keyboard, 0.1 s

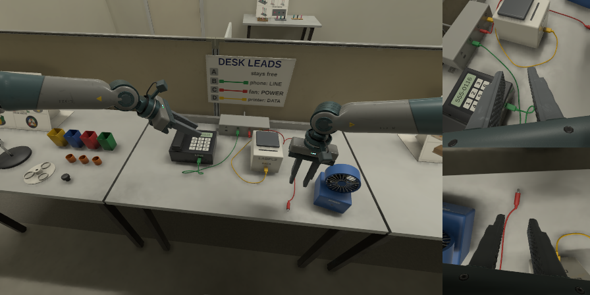R 271 576 392, -3 100 -9, -95 0 30, 35. L -93 465 533, 66 71 26, 37 0 -93, 35. Base. Camera 719, 0 72 69, 100 0 0

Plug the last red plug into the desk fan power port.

R> f8
